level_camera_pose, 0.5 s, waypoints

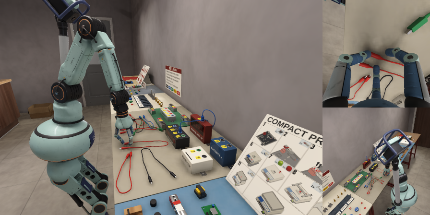R -197 476 817, 7 100 0, 99 -7 12, 43, tips 0 -23 146, 28 17 146, -28 17 146. Base. Camera 499, 0 33 94, 100 1 0
R451619454507600500599493512043t500500500i500500500m500500500 B500500500

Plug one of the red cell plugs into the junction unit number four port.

R451614454507600500599493512037t500496500i495497500m505497500
